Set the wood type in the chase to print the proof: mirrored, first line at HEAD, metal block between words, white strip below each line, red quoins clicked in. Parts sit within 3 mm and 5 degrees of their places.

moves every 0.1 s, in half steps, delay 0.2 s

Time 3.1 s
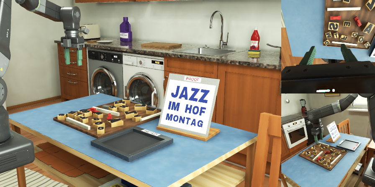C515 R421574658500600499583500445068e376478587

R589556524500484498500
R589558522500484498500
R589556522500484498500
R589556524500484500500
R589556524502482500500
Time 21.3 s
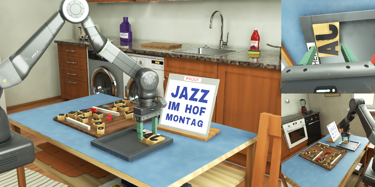C515 R504631571500600500430500429069e439506569

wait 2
R498490500
R498480500
R498472500
R498470501
R496476509500504500500
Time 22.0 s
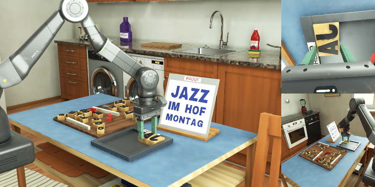C515 R504629571500600500430500429063e438505568

R489486518500508500505
R483490533500512500500
R478490546500514500500
R472488563500516500500
R469488573500518500500
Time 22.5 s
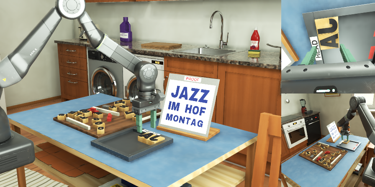C515 R503625575500600500426500432063e435503570

R469488583500518500500
R470490587500518500500
R469492589500518500500
R471494592500516500500
R472498594500516500500
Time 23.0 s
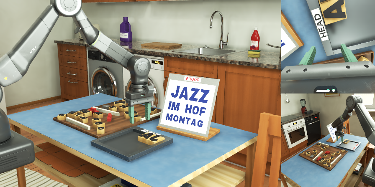C515 R496622595500600500416500445068e429501580

R474502597502518500500
R475504599502518499500
R477504599500518498500
R478506597500518500500
R481510594502516500500
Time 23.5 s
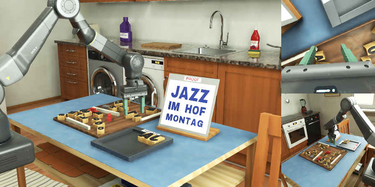C515 R490622621500600500409500459068e424504593

R486508581502516500500
R487506567500516500500
R492504548500512500500
R495502530502508500500
R497500512
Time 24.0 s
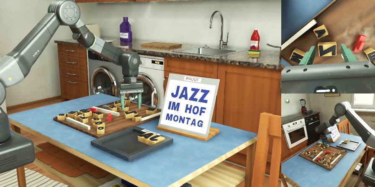C515 R486624644500600500403500474068e422511605

hold
hold
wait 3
R500500498
hold
hold
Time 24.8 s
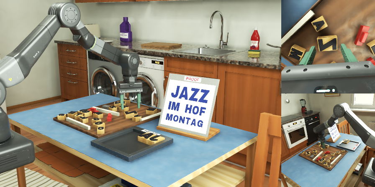C515 R485625648500600500403500478068e421512607

hold
R498508500
R500520500
R500524500
R500520498
R499516498
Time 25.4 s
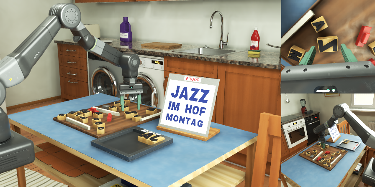C515 R485627648500600500403500478068e422514608

R498510500
hold
R498498500
R499498498500500498486
hold
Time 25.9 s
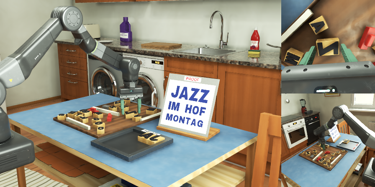C515 R485631648499600500403500478068e423516609

hold
hold
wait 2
R498498500500500500495
R498492500
R498484500
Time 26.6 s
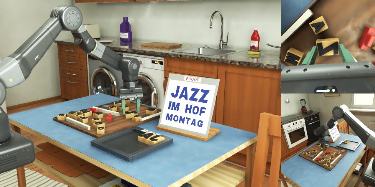C515 R485631648500600501403500478059e423516608

R499472498
R499466498
R500468490500496500500
R503474478500492500500
R506480458500488500500
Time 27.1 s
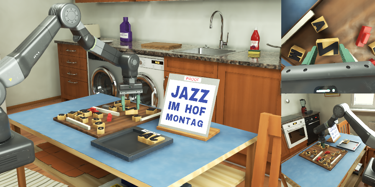C515 R485625648500600501403500477059e422513607

R508482442500484500500
R510482426500482500500
R511486416498480500500
R513488408498480500500
R514490404500480500500
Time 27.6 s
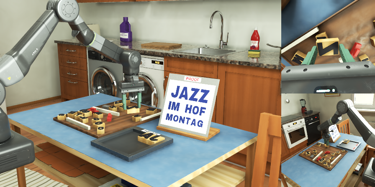C515 R487621636500600501406500466059e422507600

R514494403500480500500
R514496403500480500500
R514502403498482500500
R514504403498482500500
R513508406500480500500
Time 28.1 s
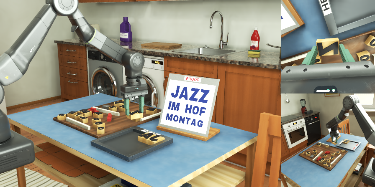C515 R491619608500600501415500448059e424500587

R512508412500480500500
R511508424498482500500
R507508438498482500500
R505506456500486500500
R503502472500490500500
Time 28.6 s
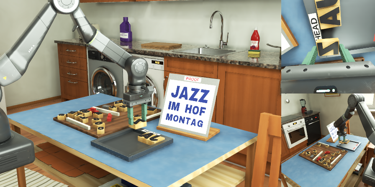C515 R495622585500600500425500433059e429498575

hold
R497498497
hold
hold
hold
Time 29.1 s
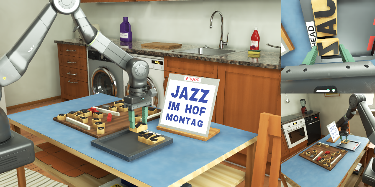C515 R495623580500600500430500429059e430499572

hold
R498498501
hold
R498498501
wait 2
R498508500
R498520500
R498526500
R499524498
R500520498
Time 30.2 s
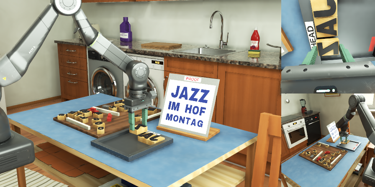C515 R495626580500600500430500429059e431500573

R500518498
R500512498
R501504496500500500510
R500500498500500500504
hold
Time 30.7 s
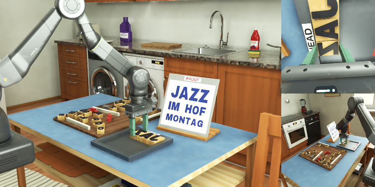C515 R496631580500600500430500429059e434503574

hold
hold
hold
hold
hold
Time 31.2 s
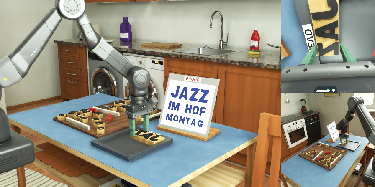C515 R496631580499600500430500429063e435503573

R496490499
R496482499
R498472500
R498468501
R495476511500502500500
R492488525500506498505
R487494544500512500500
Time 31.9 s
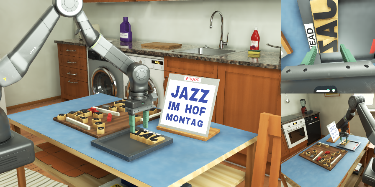C515 R496626580500600500430500429063e432501573

R482492564500516500500
R477490583500516500500
R472488596500516500500
R470490604500518500500
R471492608500518500500
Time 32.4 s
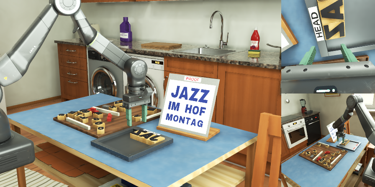C515 R493624593500600500422500437068e428500579

R470492610500518500500
R470492610502518499500
R470494610502518500500
R470496610502518500500
R470498610500516500500
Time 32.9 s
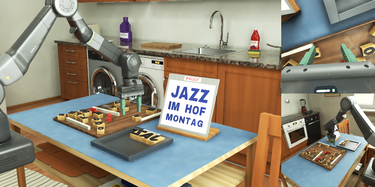C515 R486622622500600500413500451068e422502593

R471500608500516500500
R471502608500518500500
R471504608502518500500
R470506610502518499500
R470506610502518499500
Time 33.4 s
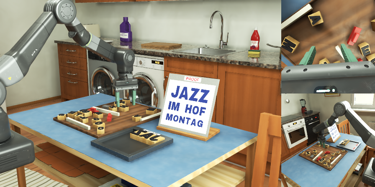C515 R480622649500600499407499464068e417510608

R471506606500518500500
R473506598500516500500
R477506585502516500500
R483504568502516500500
R488502547502512500500
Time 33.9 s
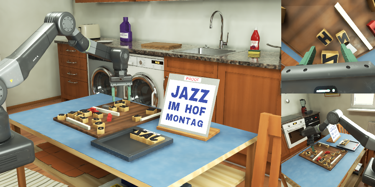C515 R472624681500600499402500482068e413523623

R491502529500508500500
R495500511
R500498502
R500498498
hold
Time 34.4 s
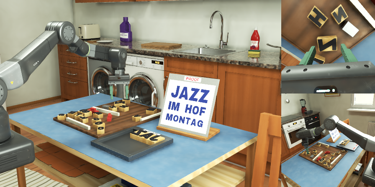C515 R469625693500600499400500491068e411532629

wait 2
R501498496
hold
R501498496
hold
R500498498
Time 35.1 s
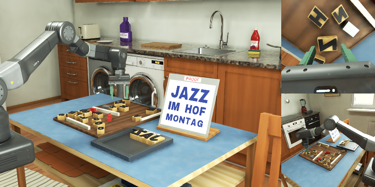C515 R469625693500600500400500491068e411532629

hold
R500504498
R499516498502502500500
R499522498
R499522498
R500518498
R500512498
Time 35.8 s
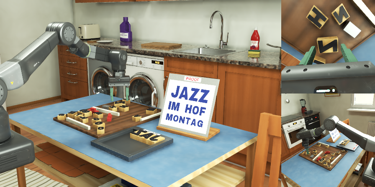C515 R469628693499600500400499492068e412533629

R500504498
R499500498
R499498498500500498486
hold
hold
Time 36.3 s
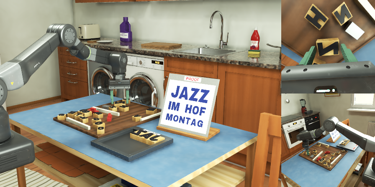C515 R469631693499600500400499492068e412535630

hold
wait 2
R499498498500500500495
R499492498
R500484498
R500472498
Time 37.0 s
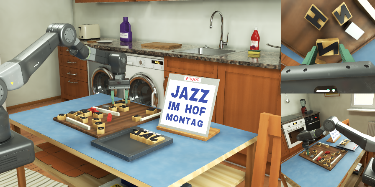C515 R469631693500600500400500492059e412534630

R499466496
R501468488500498500500
R504476476500494500500
R509480457500488500500
R509484440500484500500
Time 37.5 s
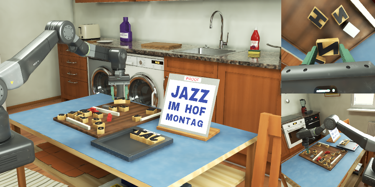C515 R469625692500600500400500491059e411530628

R513486423500484502500
R517486409500484500500
R519488400500482500500
R518488397500482500500
R518492397498482500500
